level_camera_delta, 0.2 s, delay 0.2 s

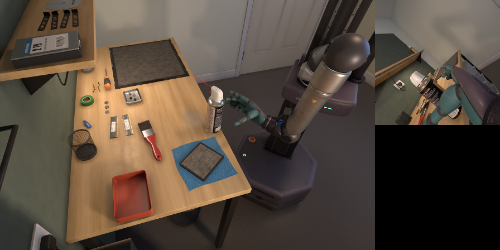R 176 630 672, -100 -3 -8, -8 -13 99, 96, tips 14 -24 118, 24 133 108, 4 111 125, -13 111 120, -29 107 101. Camera 1520, 0 73 68, 100 0 0

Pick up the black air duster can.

R493487531522477510500t500499500i500500500m500500500r500500500l500500500
